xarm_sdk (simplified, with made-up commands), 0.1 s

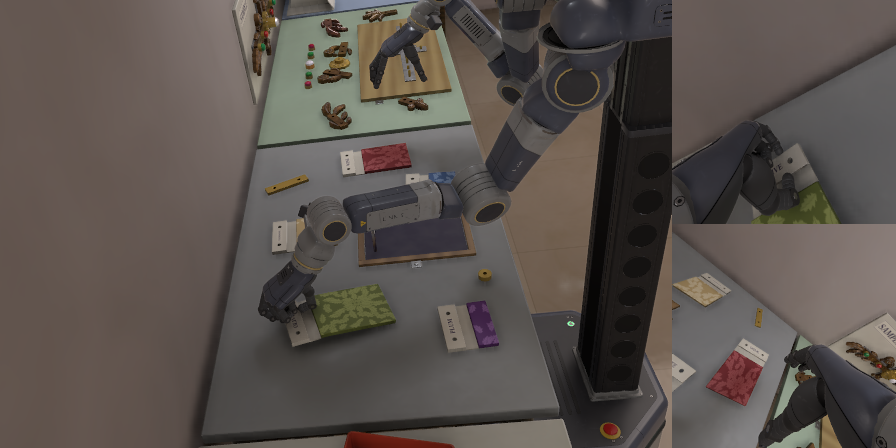R 346 -351 193, 0 0 -100, 100 0 0, 96, tips 15 -12 123, 21 106 124, 4 106 125, -13 107 122, -28 104 102. L 610 268 22, -5 -1 -100, -96 -26 5, 17, tips 18 -24 107, 17 -68 108, 6 -44 65, -10 -41 57, -22 -41 53. Base. Camera 390 1211 944, 9 -80 -60, -99 -1 -14
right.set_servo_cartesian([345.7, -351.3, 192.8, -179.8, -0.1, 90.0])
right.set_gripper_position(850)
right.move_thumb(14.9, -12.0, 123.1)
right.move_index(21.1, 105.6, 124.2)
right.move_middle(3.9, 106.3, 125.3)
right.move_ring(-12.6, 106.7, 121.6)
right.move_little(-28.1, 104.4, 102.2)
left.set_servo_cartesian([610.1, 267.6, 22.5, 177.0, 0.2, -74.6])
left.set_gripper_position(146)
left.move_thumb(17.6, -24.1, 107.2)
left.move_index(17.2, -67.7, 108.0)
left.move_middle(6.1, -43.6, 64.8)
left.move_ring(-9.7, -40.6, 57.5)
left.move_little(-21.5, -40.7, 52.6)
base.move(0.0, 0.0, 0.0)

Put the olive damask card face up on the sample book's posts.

right.set_servo_cartesian([345.5, -351.4, 192.9, -179.8, -0.2, 90.0])
left.set_servo_cartesian([596.1, 256.8, 56.9, 176.7, -0.1, -75.6])
left.set_gripper_position(15)
left.move_thumb(17.6, -35.1, 102.2)
left.move_index(19.0, -57.2, 102.7)
left.move_middle(6.1, -44.6, 62.8)
left.move_ring(-9.7, -40.9, 56.8)
left.move_little(-21.5, -41.7, 50.6)
base.move(-0.1, 0.0, 0.0)
